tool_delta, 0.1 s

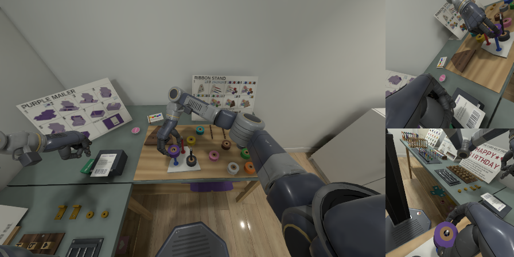R -89 491 326, 25 92 -31, -78 0 -62, 47, tips 15 14 125, 24 77 125, 6 77 125, -10 43 56, -22 42 50. L -405 429 262, 1 100 0, -44 1 -90, 0, tips 21 -44 80, 18 -48 124, 6 -44 75, -10 -40 66, -23 -38 59. Base. Camera 640, 0 73 68, 100 0 0

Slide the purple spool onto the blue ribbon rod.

R486500533500500500485t501513498i500493499m500494499r500499500l501499501 L500500500t500500500i500500500m500500500r500500500l500500500 B500500500
